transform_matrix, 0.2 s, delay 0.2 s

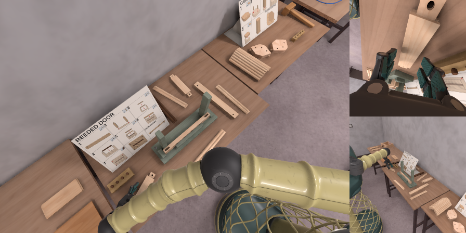R 816 95 53, -3 -57 -82, 100 -4 0, 63. Base. Camera 654 -15 952, 20 -34 -92, -90 -44 -3
matrix: 0.034 0.999 -0.026 0.816 0.823 -0.042 -0.566 0.095 -0.567 -0.002 -0.824 0.053; gripper: 0.063
base: 0.000 0.000 0.000

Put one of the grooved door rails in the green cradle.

matrix: 0.034 0.999 -0.026 0.816 0.823 -0.042 -0.567 0.095 -0.567 -0.002 -0.823 0.034; gripper: 0.062
